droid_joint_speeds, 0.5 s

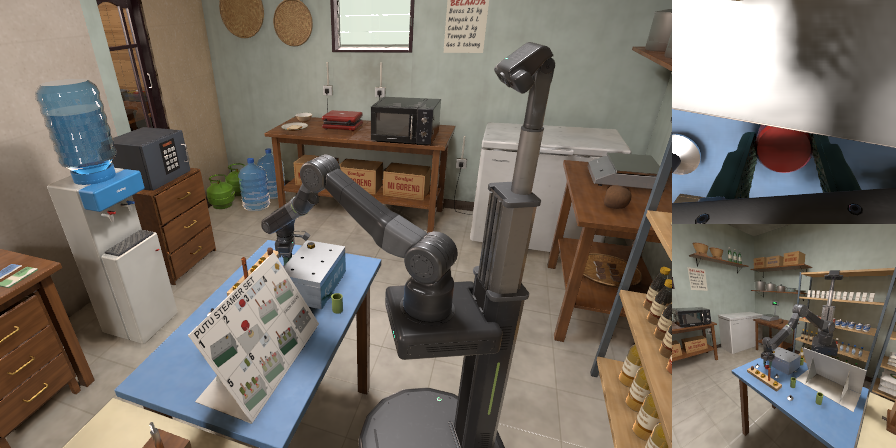R joints 40 73 54 0 53 -32, 516 -476 30, 0 0 -100, 15 99 0, 43. Torso joints 515. Base. Camera 368 1012 998, -3 -88 -47, -100 6 -4

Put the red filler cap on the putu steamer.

[0.03, -0.22, -0.01, 0.01, 0.24, -0.81, 0.70, 0.000, 0.000, 0.000, 0.000]
